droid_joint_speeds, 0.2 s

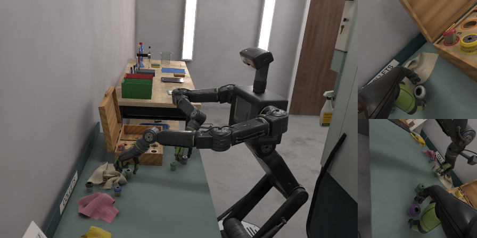R joints 82 26 -94 121 -136 73 -108, 406 17 36, 0 0 -100, 86 51 0, 50, tips 15 14 124, 24 79 126, 7 79 126, -10 40 66, -21 39 59. L joints 83 15 -88 46 -104 49 -166, 708 99 37, 1 0 -100, -94 34 -1, 50, tips 15 -14 124, 24 -79 125, 7 -79 126, -10 -40 66, -22 -39 59. Torso joints 396. Base. Camera 914 1401 792, -30 -89 -35, -95 29 7

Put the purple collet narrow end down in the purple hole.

[-0.03, 0.00, -0.03, 0.00, -0.05, -0.02, 0.01, 0.48, 0.000, 0.000, 0.000, 0.000, 0.000, 0.000, 0.000, 0.000, 0.000, 0.000, 0.000, 0.000, 0.000, 0.000, 0.000, -0.03, 0.00, -0.01, 0.00, -0.02, -0.03, 0.02, 0.48, 0.000, 0.000, 0.000, 0.000, 0.000, 0.000, 0.000, 0.000, 0.000, 0.000, 0.000, 0.000, 0.000, 0.000, 0.000, 0.000, 0.000, 0.000, 0.00]
